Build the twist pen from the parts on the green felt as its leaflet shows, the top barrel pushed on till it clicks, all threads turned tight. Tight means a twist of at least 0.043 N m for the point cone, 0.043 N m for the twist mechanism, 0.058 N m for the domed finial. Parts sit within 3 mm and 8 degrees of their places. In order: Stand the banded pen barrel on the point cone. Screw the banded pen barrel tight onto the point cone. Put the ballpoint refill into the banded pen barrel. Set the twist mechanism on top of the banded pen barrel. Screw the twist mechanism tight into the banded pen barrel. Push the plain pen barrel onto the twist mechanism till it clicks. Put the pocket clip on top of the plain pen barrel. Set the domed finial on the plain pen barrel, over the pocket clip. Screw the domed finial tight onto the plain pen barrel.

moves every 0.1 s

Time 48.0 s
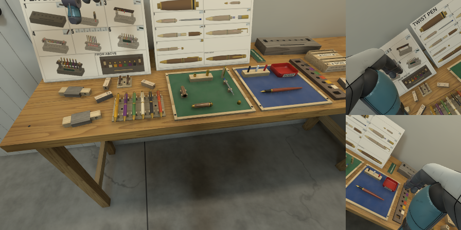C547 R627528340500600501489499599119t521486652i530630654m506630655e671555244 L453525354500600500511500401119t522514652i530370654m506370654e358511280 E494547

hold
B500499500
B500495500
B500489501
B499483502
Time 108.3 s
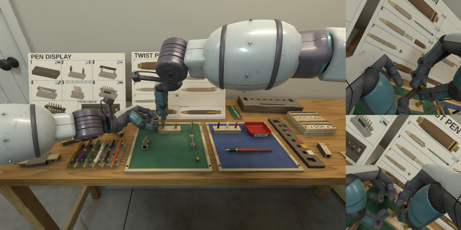C532 R491583386499600500494500600002t521547652i534569655m509570654e602516317 L484594387591541508513490401013t524466634i526419636m508446593e354546285 E500532

R498503500500556498500
R497504500500559499500e438492519
R498504501500562499500e434497518
R498504500500563498500e431490513
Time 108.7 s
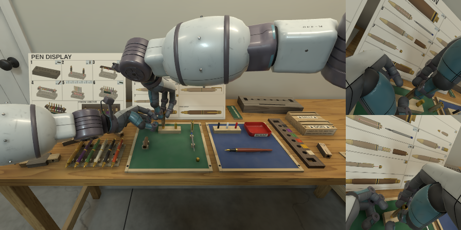C532 R491583387498600500560501580002t519547652i534568654m509571655e581513323 L484594388591541508513490401013t524466634i526419636m508446593e354546285 E500532

R498504500500560497500t504510498i499497499e432490509
R498504500500551497500e441488504
R499504500499539498500e457491501
R500501501500522499500e475491499
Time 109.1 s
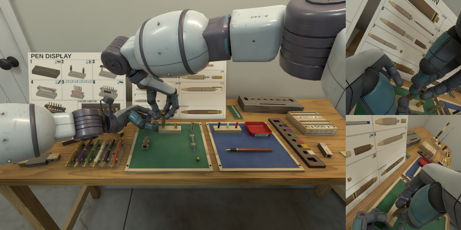C532 R491584387500600500599500517002t520547653i533566654m509573655e560508325 L484594387591541508513490401013t524466634i526419636m508446593e354546285 E500532

R500501500
Rt503509497m499491496
hold
Rt503508497m499492496
Rt501504499i500499500m500497499
Rt499500500i500501500m501500500
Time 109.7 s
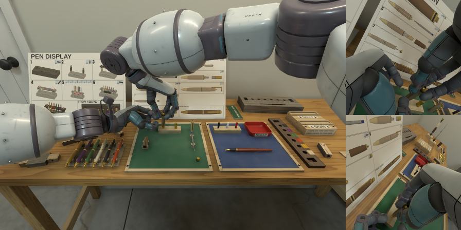C532 R490584387500600500599500514002t521547653i533566654m508573655e557507325 L484594387591541508513490401013t524466634i526419636m508446593e354545285 E500532

Rt500499500m501501500
Rt500499500i500502500m500501500
Rt500499500i500502500
Rt500498500i500503500m500501500
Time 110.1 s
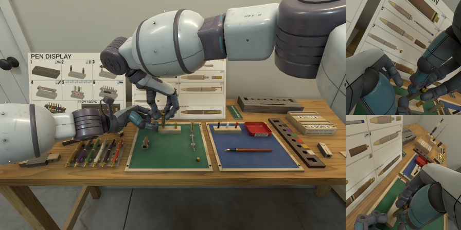C532 R490584387500600500599500514006t520545653i534568654m509575656e557507325 L484594387591541508513490401013t524466634i526419636m508446593e354545285 E500532

Rt500494500i500508500m500505499
Rt501493500i500512500m500507499
Ri500508501m500504499
Rm500499500
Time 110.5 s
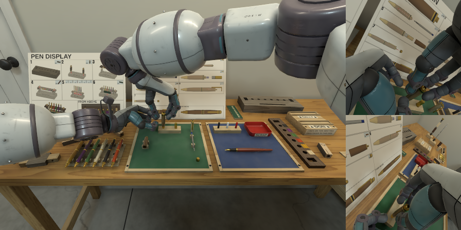C532 R490584387500600500599500514021t521538653i534579654m509581655e557507325 L484594387591541508513490401013t524466634i526419636m508446593e354545285 E500532

R500499500500490500500m500498500
R501498499500476500500
R502497499500459500500e535486493
R502496498500447500500e549484489
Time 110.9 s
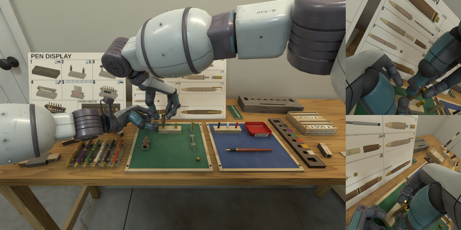C532 R490584386500600500590500543021t521538653i534579655m509579655e564505323 L484594387591541508513490401013t524466634i526419636m508446593e354545284 E500532

R503495498500440500500e558486486
R503495498499438501500e565494484
R503495499499439501500e567503483
R503497499499441501500e563510483
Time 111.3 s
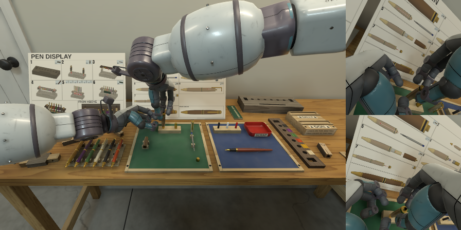C532 R491582386501600499529500596021t521538653i534579655m509579655e586501318 L484594387591541508513490401013t524466634i526419636m508446593e354545285 E500532

R503498499500445502500e555514484
R502499500500451502500e543509485
R502499501500456502500
R501499501499460502500e526515492
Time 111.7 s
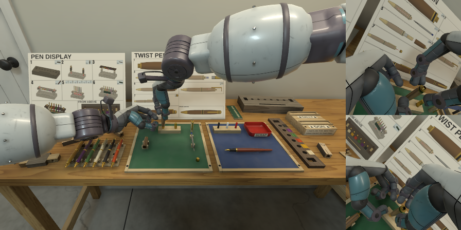C532 R491581386502600500461500592021t521538653i534579655m509579655e603505313 L484594387591541508513490401013t524466634i526419636m508446593e354546285 E500532

R502500501499463502500
R502500502499464502500
R501500501499465501500e511536504
R501500502499464501500e505552509
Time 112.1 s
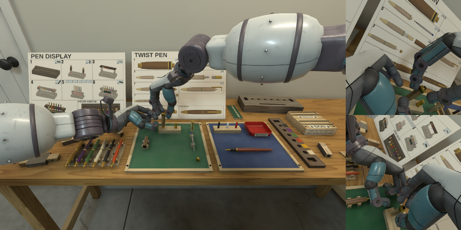C532 R492581386501600500422501562021t521538653i534579655m509579655e610515312 L484594387591541508513490401013t524466634i526419636m508446593e354545285 E500532

R500501501499463501500
R501503501499463501500
R500500501499461500500
R499500501499457500500
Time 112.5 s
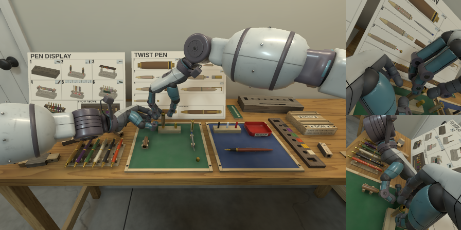C532 R492581386501600501401500515021t521538653i534579655m509579655e607532317 L484594387591541508513490401013t524466634i526419636m508446593e354545284 E500532

R499500501499454500500e459520520
R499501502498449500500
R499500501498445499500e437504522
R498501500499448499500e436495520
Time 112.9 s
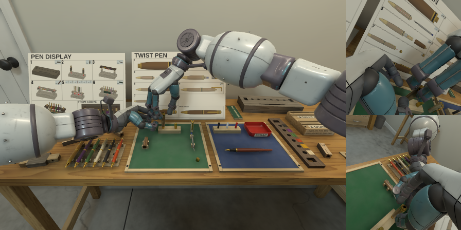C532 R492581387499600501414500449021t521538653i534579655m509579655e588539324 L484594387591541508513490401013t524466634i526419636m508446593e354545285 E500532

R497499500499456499500
R499498500499472499500
hold
R501500501500498498500
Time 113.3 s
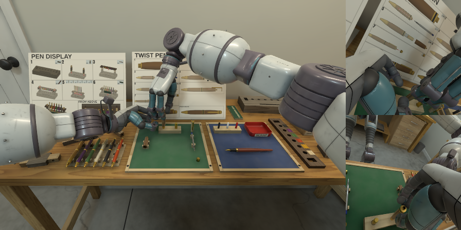C532 R492581387499600500443499418021t521538653i534579655m509579655e574538328 L484594387591541508513490401013t524466634i526419636m508446593e354545285 E500532

hold
hold
Rt500502500i500497500m500497500
R501500500t500504500i500495500m500495500
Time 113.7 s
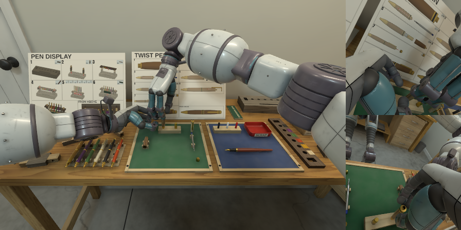C532 R492581387500600500443500418021t521538653i534579655m509579655e573538328 L484594387591541508513490401013t524466634i526419636m508446593e354546285 E500532

Ri500495500m500495500
Rt500504500i500494500m500495500
Rt500503500i500494500m500495500
Rt500503501i500494500m500499500
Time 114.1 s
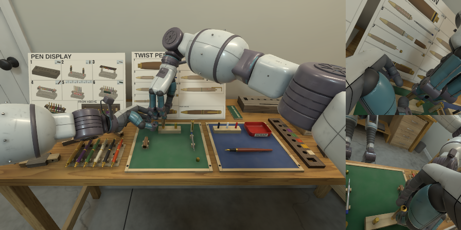C532 R492581387500600500443500418009t522543653i534571655m509572655e573538328 L484594387591541508513490401013t524466634i526419636m508446593e354546285 E500532

Rt500503500i500494499
Rt500502499i500498499m500498499
Rt501506497i499497498m500495498
Rt501506498
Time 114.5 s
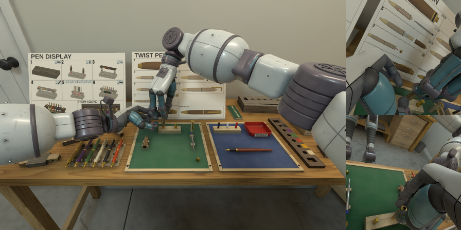C532 R492581387500600500443500418005t522544653i534568654m509571654e573538328 L484594387591541508513490401013t524466634i526419636m508446593e354545285 E500532

Rt501507498i499497499m500495498
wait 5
R500500500500505500500e506496499
R500500500500518500500e523497495
R501501500501534500500
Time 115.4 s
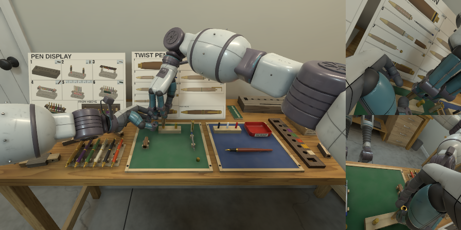C532 R492581387501600500435500424005t521544653i534567654m509571654e576536327 L484594387591541508513490401013t524466634i526419636m508446593e354545285 E500532

R502502499501548500500t501508498i499497499m499495498e557501486
R502502499501554501500t501509498i499497499m499494498
R501502499501553501500e558489478
R500502499501549502500t503509497m500493497
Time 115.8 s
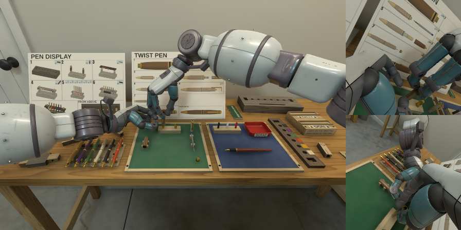C532 R492582387502600500402502481003t520545653i533565653m509572655e597535321 L484594387591541508513490401013t524466634i526419636m508446593e354545285 E500532

R499502500501545502500e537475481
R499502500501541502500
R499502500501538501500
R499502499501536501500
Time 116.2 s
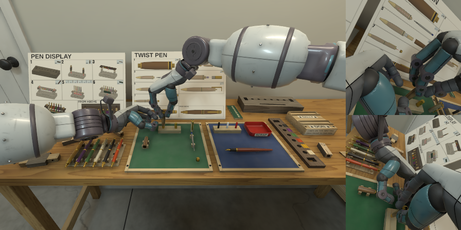C532 R492582387501600500408501538003t521545652i533564653m510572655e608524315 L484594387591541508513490401013t524466634i526419636m508446593e354545285 E500532

R499501499501535501500i500501501m499491497e503464491
R499501499501535500500
R499501499501535500500e495485499
R499502499501537500500e493505505
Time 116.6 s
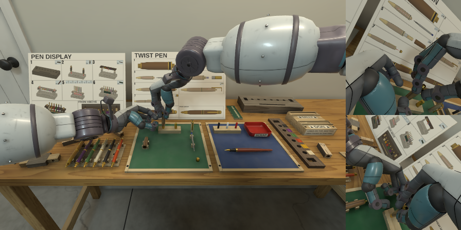C532 R491582386501600500435500576003t522545652i533565654m509572656e608513313 L484594388591541508513490401013t524466634i526419636m508446593e354545285 E500532

R499502500500540500500
R499501501501542500500
R498502500501546499500e465484512
R497502500501551499500e455481514
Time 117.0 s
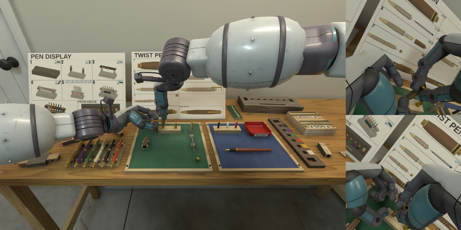C532 R491583386499600500479500598003t521545652i533566654m509571655e601512316 L484594387591541508513490401013t524466634i526419636m508446593e354545285 E500532

R497502500501556499500
R498502500501560499500t502508498i500499499m499491495e438492518
R498502500500563499500
R497502501500563498500e432505516
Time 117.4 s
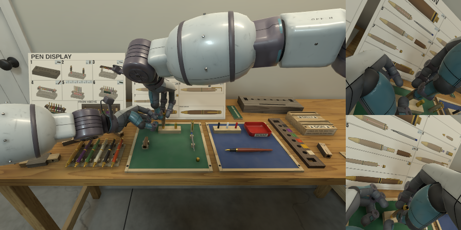C532 R491583386498600500562501578003t521545652i534566654m509570654e580509323 L484594387591541508513490401013t524466634i526419636m508446593e354546285 E500532

R497502501500559498500e436499510
R498502500500550498500e444490504
R499501500500537498500e456487500
R499500500499520498500
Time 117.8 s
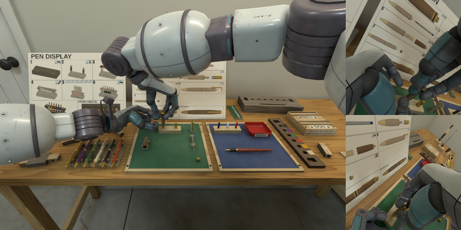C532 R490584387499600501598500521003t521545652i534567654m509570654e559507325 L484594387591541508513490401013t524466634i526419636m508446593e354545285 E500532

R500500500499508499500t502507499m500494498
R500500500t502508498
Rm500493497
Rt502507498m499494497
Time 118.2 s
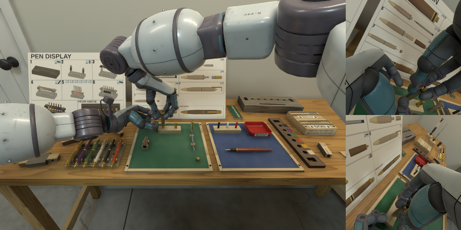C532 R490583387500600500599500514003t520545653i534566654m509570654e556507325 L484594387591541508513490401013t524466634i526419636m508446593e354545285 E500532

Rt501503499i500499500m500497499
Rt500499500i500501500m500501500
hold
Rt500499500i500501500m500501500
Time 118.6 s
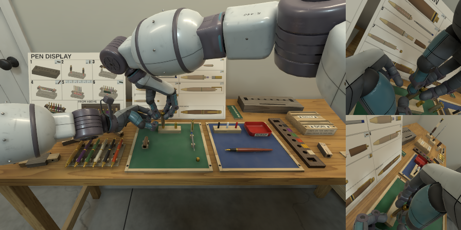C532 R490583387500600500599500514006t520543653i534568654m509572654e556507325 L484594387591541508513490401013t524466634i526419636m508446593e354545285 E500532

Rt500499500i500501500m500501500
Rt500498500i500503500m500502500
Rt501494500i500508500m500506500
Rt501494500i500512500m500508500
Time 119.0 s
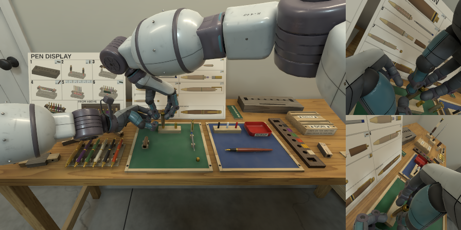C532 R490583387500600500599500514015t521539653i534573654m509576654e556507325 L484594387591541508513490401013t524466634i526419636m508446593e354545285 E500532

Rt501496500i500508500m500505500
hold
hold
Ri500500501
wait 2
R502498500501500507500e513496499
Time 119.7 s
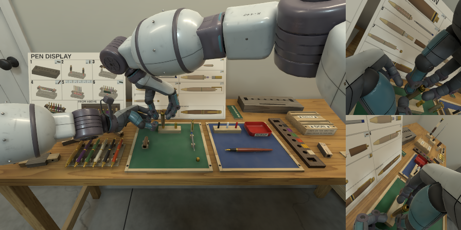C532 R490583387500600500599500514023t521537653i534579655m509580654e556507325 L484594387591541508513490401013t524466634i526419636m508446593e354545285 E500532

R503494500501500515500
R507486500501500523500
R510481499501500528500
R521476497500500523500
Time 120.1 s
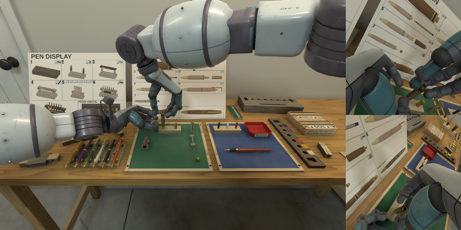C532 R491579387474597501596526514023t521537653i534579655m509580654e574507323 L484594387591541508513490401013t524466634i526419636m508446593e354545285 E500532

R533474495500500513500e555493484
R536477493
R533483493
R522491495
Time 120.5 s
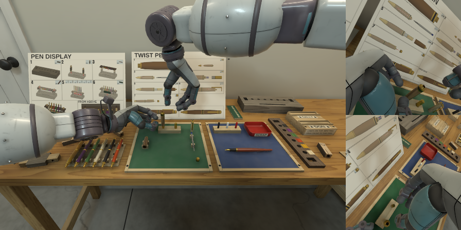C532 R503570384463593502592536515023t521537653i534579655m509580654e592504317 L484594387591541508513490401013t524466634i526419636m508446593e354545285 E500532

hold
hold
hold
hold
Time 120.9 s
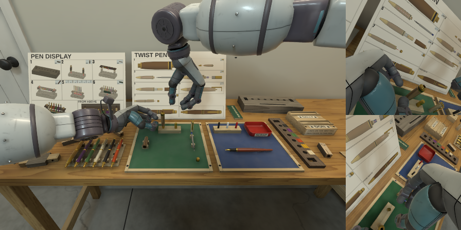C532 R505569384463593502592536515023t521537653i534579655m509580654e594504316 L484594387591541508513490401013t524466634i526419636m508446593e354545285 E500532

Ri499501500
Rt500491502i499512502m499492494
Rt500474503i496529503m498478476
Rt501463501i492540499m499475456
